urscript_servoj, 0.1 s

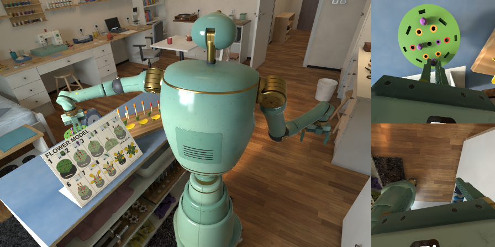R joints 25 11 48 85 39 -133 -2, 350 -558 43, 0 -1 -100, 0 -100 1, 110. L joints 58 56 117 68 -37 -107 -47, -4 733 156, 1 0 -100, 75 -66 1, 11. Torso joints 380. Base. Camera -783 -187 876, 78 27 -57, 29 -95 -5
servoj([0.4429, 0.1877, 0.8356, 1.4814, 0.6871, -2.3237, -0.0283]) # right
rq_move(0) # right
servoj([1.0088, 0.9736, 2.0501, 1.1942, -0.6376, -1.8608, -0.8238]) # left
rq_move(228) # left
set_torso([0.380])
set_base([0.000, 0.000, 0.0000])

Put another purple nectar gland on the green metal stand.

servoj([0.4426, 0.1871, 0.8358, 1.4827, 0.6872, -2.3243, -0.0283]) # right
servoj([0.9913, 0.9703, 2.0687, 1.1859, -0.6369, -1.8453, -0.8276]) # left
rq_move(254) # left
set_base([0.000, 0.000, -0.0005])
